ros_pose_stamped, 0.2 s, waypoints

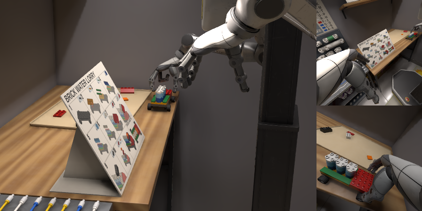R 374 -425 57, -1 21 -98, 100 8 1, 75, tips 11 5 134, 25 96 135, 7 96 135, -11 43 69. L 30 500 345, -7 -33 -94, -98 19 0, 104, tips 9 10 133, 25 -112 135, 6 -113 135, -11 -113 131. Base. Camera -87 1430 578, 24 -92 -30, -97 -26 2
right_pose: {position: {x: 0.3742, y: -0.4254, z: 0.0571}, orientation: {x: -0.675, y: -0.730, z: -0.075, w: 0.075}}
right_gripper: {position: 0.0745}
right_thumb: {thumb_x: 0.0112, thumb_y: 0.0054, thumb_z: 0.1337}
right_index: {index_x: 0.0254, index_y: 0.0960, index_z: 0.1351}
right_middle: {middle_x: 0.0067, middle_y: 0.0962, middle_z: 0.1350}
right_ring: {ring_x: -0.0108, ring_y: 0.0431, ring_z: 0.0685}
left_pose: {position: {x: 0.0300, y: 0.4998, z: 0.3454}, orientation: {x: 0.626, y: -0.761, z: 0.108, w: 0.134}}
left_gripper: {position: 0.1037}
left_thumb: {thumb_x: 0.0088, thumb_y: 0.0099, thumb_z: 0.1331}
left_index: {index_x: 0.0249, index_y: -0.1125, index_z: 0.1348}
left_middle: {middle_x: 0.0065, middle_y: -0.1126, middle_z: 0.1353}
left_ring: {ring_x: -0.0114, ring_y: -0.1132, ring_z: 0.1313}
base: {forward: 0.0000, left: 0.0000, turn_left: 0.000}

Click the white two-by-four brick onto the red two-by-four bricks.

right_pose: {position: {x: 0.3741, y: -0.4255, z: 0.0792}, orientation: {x: -0.678, y: -0.728, z: -0.071, w: 0.073}}
right_gripper: {position: 0.0834}
right_thumb: {thumb_x: 0.0106, thumb_y: 0.0019, thumb_z: 0.1337}
right_index: {index_x: 0.0254, index_y: 0.1010, index_z: 0.1351}
right_middle: {middle_x: 0.0068, middle_y: 0.1012, middle_z: 0.1350}
right_ring: {ring_x: -0.0108, ring_y: 0.0433, ring_z: 0.0700}
left_pose: {position: {x: 0.0304, y: 0.5003, z: 0.3447}, orientation: {x: 0.625, y: -0.761, z: 0.111, w: 0.134}}
base: {forward: -0.0001, left: 0.0000, turn_left: 0.000}
